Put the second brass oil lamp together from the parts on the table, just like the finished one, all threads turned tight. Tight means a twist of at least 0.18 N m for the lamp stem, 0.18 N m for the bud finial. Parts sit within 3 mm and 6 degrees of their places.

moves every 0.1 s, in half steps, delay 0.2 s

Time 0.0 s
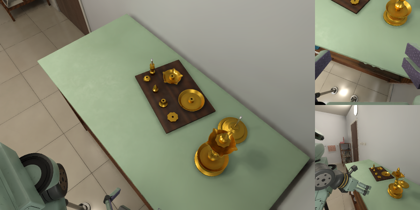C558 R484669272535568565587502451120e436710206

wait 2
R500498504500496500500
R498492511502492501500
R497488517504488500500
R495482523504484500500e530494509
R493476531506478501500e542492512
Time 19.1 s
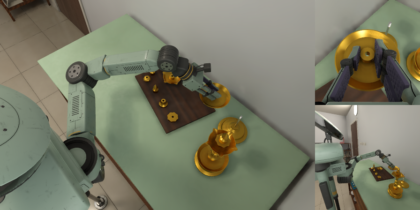C558 R554678374576564488484500401025e423670388

R534498472
R554498456
R566498447
R572498441
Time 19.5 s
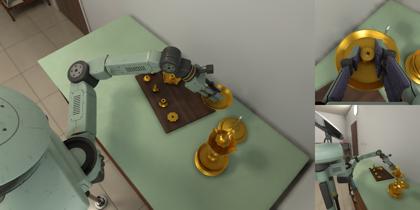C558 R556678372576564488484500401025e426669388

R570498440
R559500450
R549504460
R532512475
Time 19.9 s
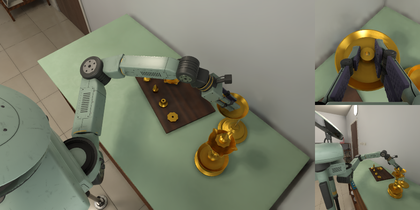C558 R572678360575565488484500401025e441663388

R518518486
R506514494
hold
hold
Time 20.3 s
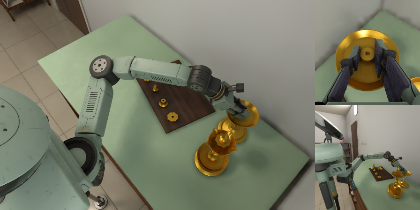C558 R579681354576564488485500401025e449661387

R498498499
R498500499
R498504499
R500508500
R500510500
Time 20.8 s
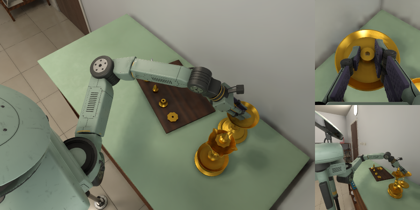C558 R579681354576564488484500401025e449662387

R500506500
hold
hold
R499522502
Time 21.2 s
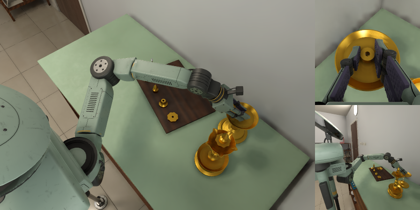C558 R580683354576564488485500401025e449663388

R499548502
R498568499
R498572499
R498568499
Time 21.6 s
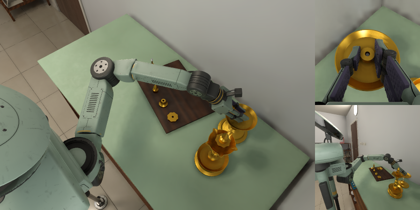C558 R580688354576564488485500401025e448665388

R497558501
R499536502
R500520500500500500517
hold
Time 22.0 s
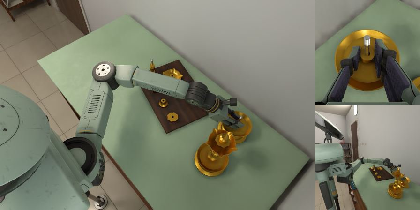C558 R579702354576564488485500401025e447672389

hold
hold
hold
hold
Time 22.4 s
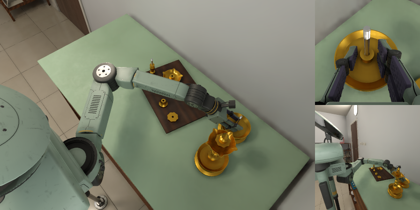C558 R579705354576564488484500401041e447673389

R500502500
hold
hold
hold
R496478502499498502500
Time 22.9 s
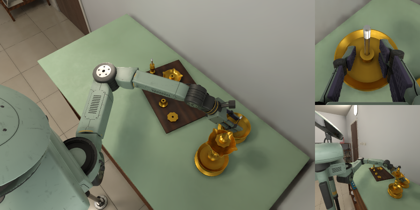C558 R579705354576564488485500401043e447673389

R487458506501492503500
R467458515501482506500
R445472525501472510500
R423484537500466512500
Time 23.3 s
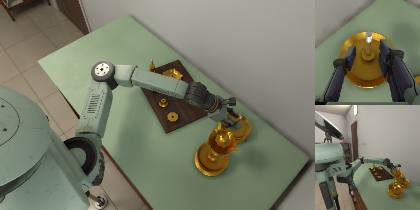C558 R578700354575565491488500401043e447670389

R408488542500464512500
R399492545500464512500
R396496546498468511500
R395500548498470511500
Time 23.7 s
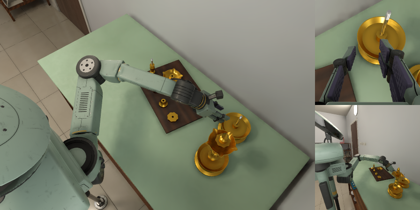C558 R561696362570571509512500401043e435662388

R398502547496470510500
R396504546495470511500
R396508546495470511500
R399510545495470511500
